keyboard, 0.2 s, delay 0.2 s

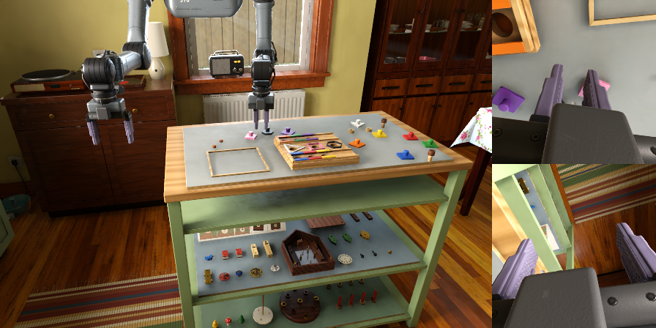R -414 396 955, 0 100 0, -100 0 -6, 94. L 54 454 1216, 1 100 0, -100 1 9, 26. Base. Camera 542, 0 45 89, 100 1 0

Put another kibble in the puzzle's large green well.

L> a47 f1 w5 e4
